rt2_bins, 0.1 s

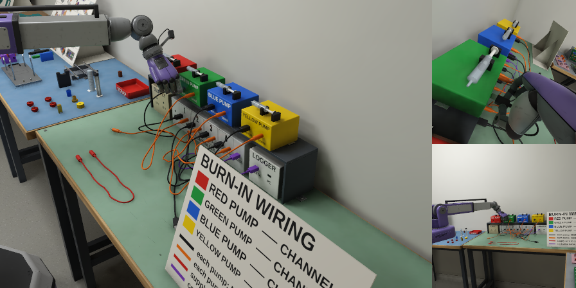R 833 47 958, 20 16 -97, 33 -94 -9, 0, tips 19 35 104, 19 60 104, 7 32 70, -8 28 63, -17 31 56. Base. Camera 730 -1240 1530, 15 85 -51, 98 -18 -1

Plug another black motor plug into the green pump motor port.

0 128 129 128 127 129 128 255 128 128 128 128 128 128 128 128 128 128 128 128 128 128 128 128 128 128
